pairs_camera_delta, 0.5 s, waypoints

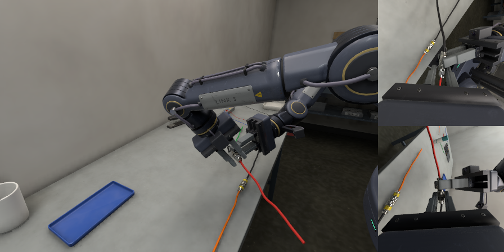R 132 71 560, -83 48 -26, -35 -83 -43, 17. L 128 85 533, 65 66 38, 75 -64 -16, 23. Camera 1275, -2 -92 -40

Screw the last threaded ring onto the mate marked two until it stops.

R: position x=+0 y=-1 z=-1 rotation rx=-0.1 ry=+0.0 rz=+0.1 grip=-17 | L: position x=+32 y=+26 z=+16 rotation rx=+0.0 ry=-0.1 rz=+0.1 grip=-1
